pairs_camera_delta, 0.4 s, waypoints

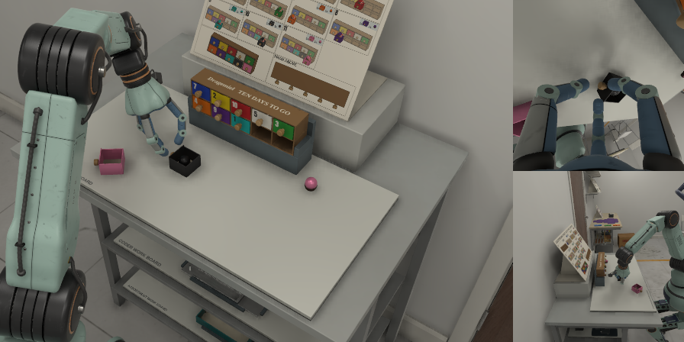R -192 -58 1312, 30 82 48, 75 10 -65, 33, tips 0 -24 146, 21 12 146, -21 12 147. Base. Camera 1732, 3 -71 -70

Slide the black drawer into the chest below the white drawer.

position x=+6 y=+15 z=+6 grip=-10 thumb thumb_x=+0 thumb_y=+4 thumb_z=+0 index index_x=-4 index_y=-2 index_z=+0 middle middle_x=+5 middle_y=-2 middle_z=+0 | base forward=+0 left=+0 turn_left=+0.0
